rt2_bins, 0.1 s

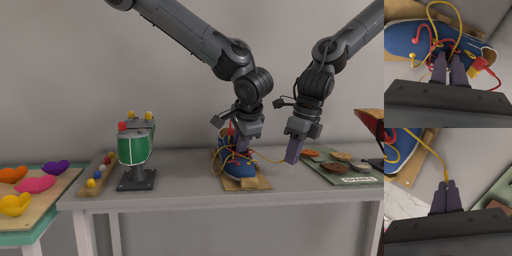R 337 -134 55, 13 16 -98, 68 -73 -3, 6. L 376 1 87, 54 0 -84, 82 21 53, 13. Base. Camera -310 172 311, 97 -5 -24, -6 -100 -2

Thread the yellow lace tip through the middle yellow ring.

0 126 127 124 125 129 121 255 128 128 128 128 128 128 220 128 128 128
